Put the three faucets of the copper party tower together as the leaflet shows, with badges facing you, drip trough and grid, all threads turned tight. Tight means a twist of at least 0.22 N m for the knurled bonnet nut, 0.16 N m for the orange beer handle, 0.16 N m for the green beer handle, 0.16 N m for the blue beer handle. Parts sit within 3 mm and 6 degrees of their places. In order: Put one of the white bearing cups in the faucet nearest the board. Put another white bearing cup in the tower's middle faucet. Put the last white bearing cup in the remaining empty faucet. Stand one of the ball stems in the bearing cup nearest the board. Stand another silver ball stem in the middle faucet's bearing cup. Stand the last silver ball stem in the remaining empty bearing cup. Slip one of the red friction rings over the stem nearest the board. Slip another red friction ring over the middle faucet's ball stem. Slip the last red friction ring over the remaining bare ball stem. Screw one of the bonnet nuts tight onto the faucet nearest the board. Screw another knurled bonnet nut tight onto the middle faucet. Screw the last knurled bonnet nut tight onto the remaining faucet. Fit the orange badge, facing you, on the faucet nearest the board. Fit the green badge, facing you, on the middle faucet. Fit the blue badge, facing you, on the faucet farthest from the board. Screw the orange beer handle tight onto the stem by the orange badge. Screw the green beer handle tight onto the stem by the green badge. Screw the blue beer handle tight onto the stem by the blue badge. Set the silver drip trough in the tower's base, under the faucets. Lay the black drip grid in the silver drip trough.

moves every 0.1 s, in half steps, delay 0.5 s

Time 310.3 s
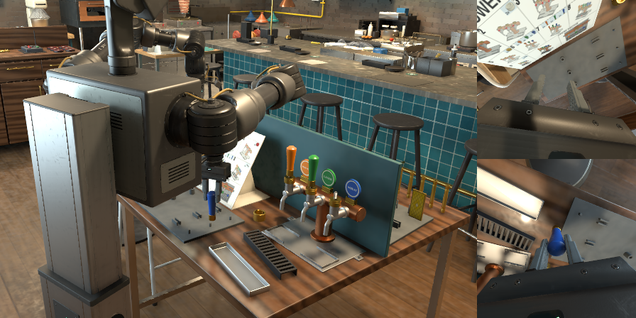C521 R480669590499600500405499532030e532571576 L457632682500600500490500400044e402547658

R620436468500436500500
R620436468500436500500
R620436468499436498500
R620438468499436498500e525464397
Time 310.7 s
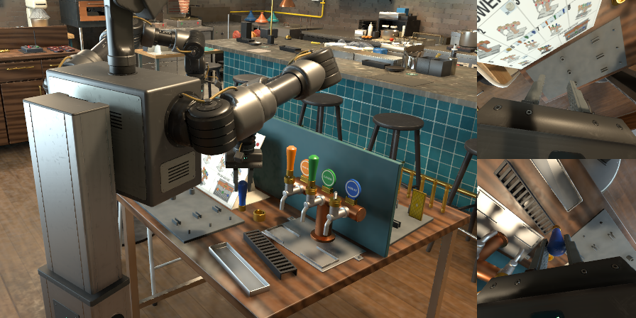C521 R504657584500600500401500489030e551557558 L457632682500600500490500400044e402547658

R618438469499436498500e516468408
R618440469500438500500e510472417
R611442471500442500500e505476433
R595452475500450500500e501480451
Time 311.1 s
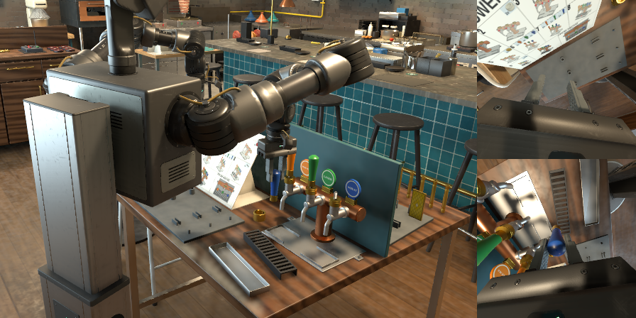C521 R529644577499600500415499447030e564548534 L457632682500600500490500400044e402547658

R575462479499460498500
R551488487499472498500
R530510494499482498500
R514522497499490498500
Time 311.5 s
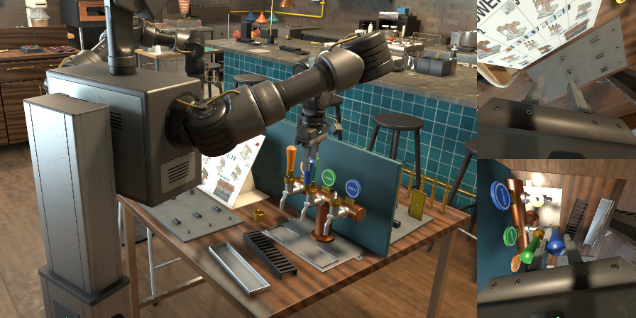C521 R552632570499600500445499417030e568542515 L457632682500600500490500400044e401547658

R506520500
R500516500
R497512499
hold
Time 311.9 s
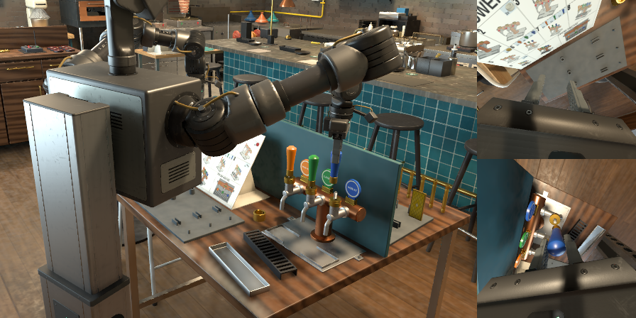C521 R568625566499600500470500404030e568540507 L457632681500600500490500400044e402547658

R498502501
hold
R500500500
hold
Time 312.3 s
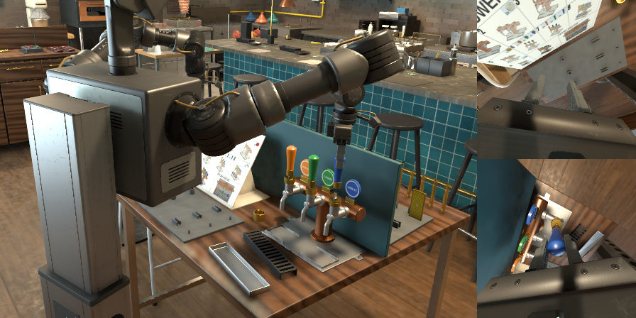C521 R570628566500600500475500403030e569542507 L457632682500600500490500400044e402547658

hold
R488504502497500486500
R479508505493500473500
R477510506492500471500
R483510506496500480500
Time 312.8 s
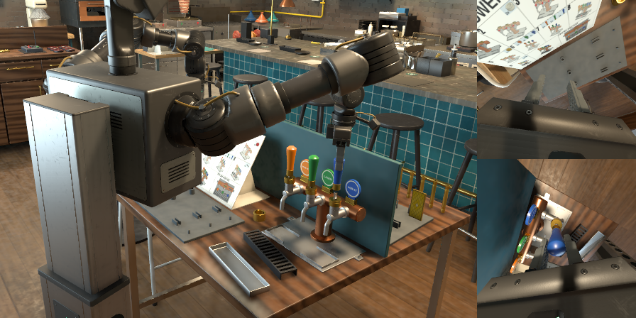C521 R570630566500600500475500403030e569542507 L457632682500600500490500400044e402547658

R494508502497500491500
R503506497
R509502495
R507502496501500502500
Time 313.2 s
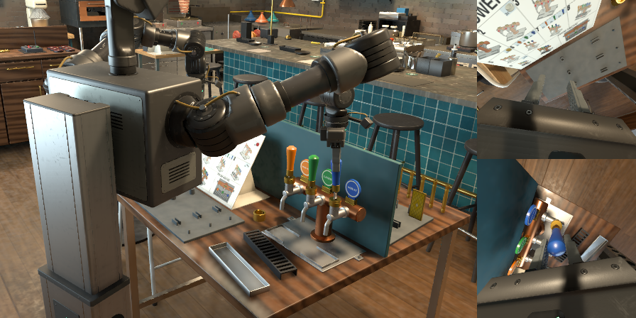C521 R568631566512599497475500403030e568541511 L457632681500600500490500401044e402547658

R509500497503500509500
R513502496506500519500
R516502497506500525500
R511504496506500523500
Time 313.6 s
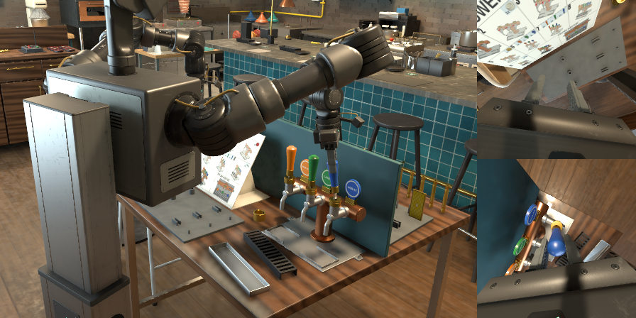C521 R567633567518598495474500403030e567540516 L457632682500600500490500400044e402547658

R506502498505500515500
hold
R498498501500500500500
hold
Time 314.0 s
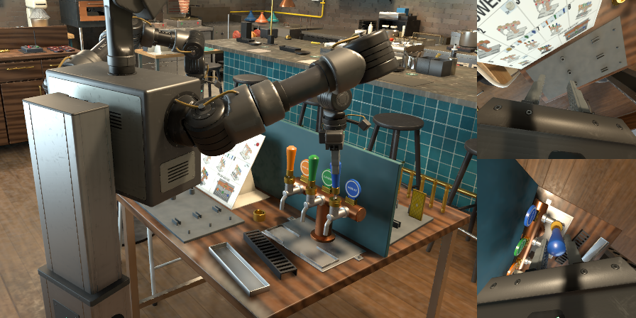C521 R569633566509600498474500403030e568542512 L456632682500600500490500400044e402547658

hold
R500502500
R500506500
R497510499
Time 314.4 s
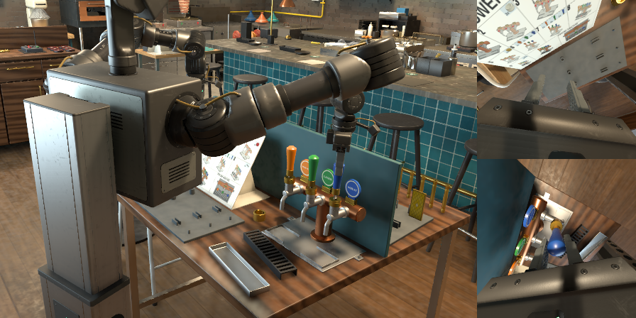C521 R570634566500600500475500403030e570545507 L457632681500600500490500400044e402547658

R497510499
hold
hold
hold
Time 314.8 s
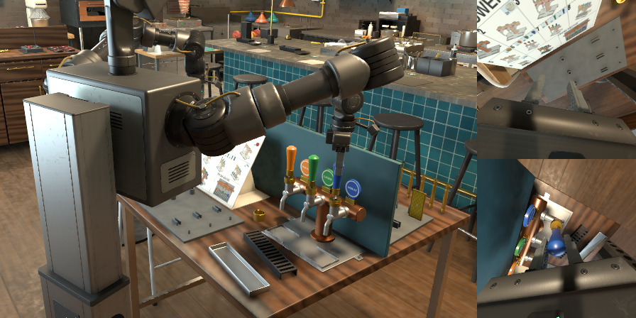C521 R570634566500600500475500403030e570545507 L457632682500600500490500400044e402547658

R499502498500550500500e500500500
R499500498500598500500
R499502498500628500500
R497500499500628500500
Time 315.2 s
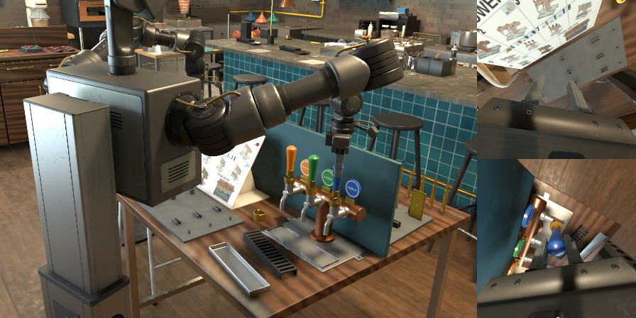C521 R570635566500600500474500403030e570546508 L457632682500600500490500400044e402547658

R498500501500630500500e504510499
R498500501500630500500
R498500501500630500500
R498500501500628500500e498496501
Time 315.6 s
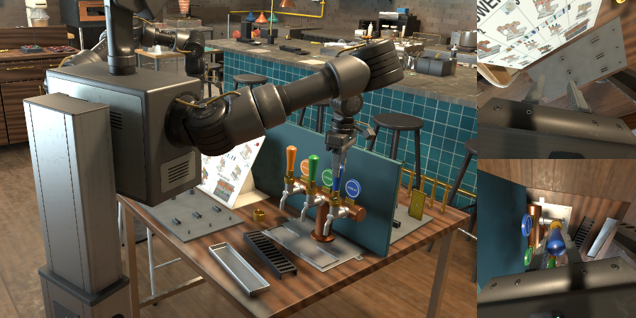C521 R570635566500600500437500422030e571546508 L457632682500600500490500400044e402547658

R500500500500630500500
R501500502499630498500e497496505
R501500502499630498500
R501500502500630500500e499496503
